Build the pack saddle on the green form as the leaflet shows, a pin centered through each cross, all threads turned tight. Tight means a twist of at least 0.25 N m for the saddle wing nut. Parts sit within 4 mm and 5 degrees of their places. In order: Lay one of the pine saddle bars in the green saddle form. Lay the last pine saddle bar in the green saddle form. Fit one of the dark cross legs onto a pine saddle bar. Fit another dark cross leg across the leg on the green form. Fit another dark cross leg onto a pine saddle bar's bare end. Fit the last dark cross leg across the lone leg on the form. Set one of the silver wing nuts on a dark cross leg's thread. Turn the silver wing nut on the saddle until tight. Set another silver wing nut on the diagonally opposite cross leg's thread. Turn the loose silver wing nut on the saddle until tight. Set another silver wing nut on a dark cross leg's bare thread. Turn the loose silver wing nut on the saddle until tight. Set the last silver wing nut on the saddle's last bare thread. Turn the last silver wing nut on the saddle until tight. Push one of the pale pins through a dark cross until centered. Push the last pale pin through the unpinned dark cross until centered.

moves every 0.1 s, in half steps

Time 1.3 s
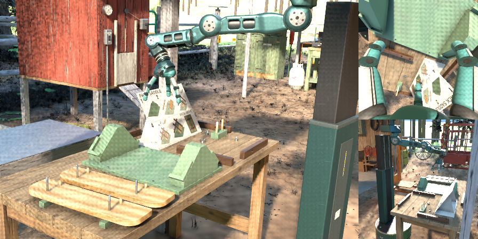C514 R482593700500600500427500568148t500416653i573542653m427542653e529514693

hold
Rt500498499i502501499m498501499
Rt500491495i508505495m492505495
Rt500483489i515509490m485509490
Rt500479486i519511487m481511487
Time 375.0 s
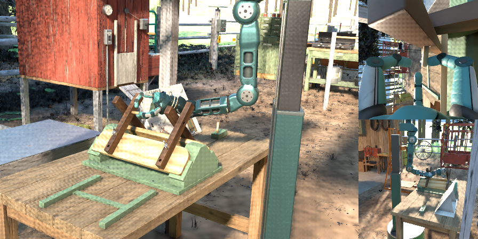C514 R453607686412530463539590482035t500475636i524514638m479512636e571584688

R491492501i489493494
R490492503i489493494
R491490501
Ri490494495
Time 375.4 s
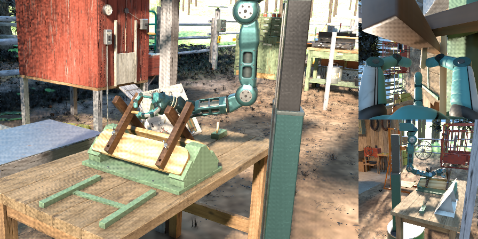C514 R452608686412530463539590481032t500475636i521512636m479512636e570584688

hold
hold
R492486499i491495496
R491486501
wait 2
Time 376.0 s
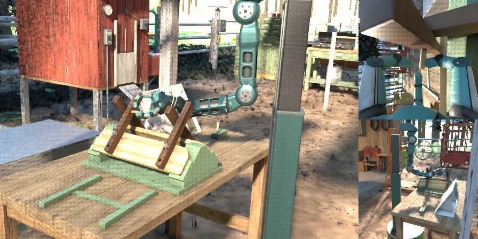C514 R452608686412530463539590481031t500476636i520512636m479512636e570584688

hold
Ri493496497
hold
R496490501
R497494501500500500500i494496498
R497496501
R498498499i495497498
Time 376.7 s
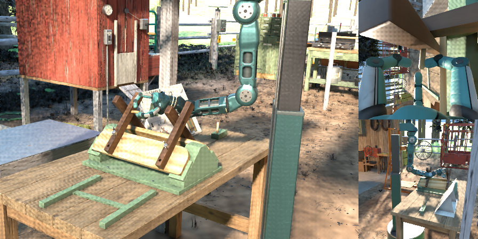C514 R452608687412531463539590481030t500476636i519511636m479512636e570584688

R500500500
R500502500i496498498
R500502500i497498498
R500502500
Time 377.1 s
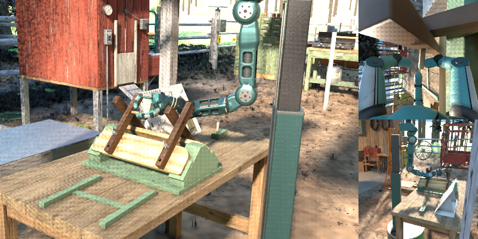C514 R452609687412530463539590481030t500476636i519511636m479512636e570584688

R500504500i498499498
R500504500i498499499
R500504500
R501504498
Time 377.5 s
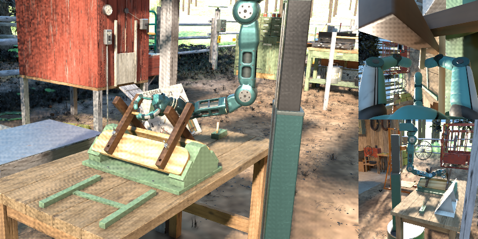C514 R453610687412530463539590481031t500476636i520511636m479512636e569584688

R503506499i498499499
R503508499
R504508499i499499500
R504506499i500500501
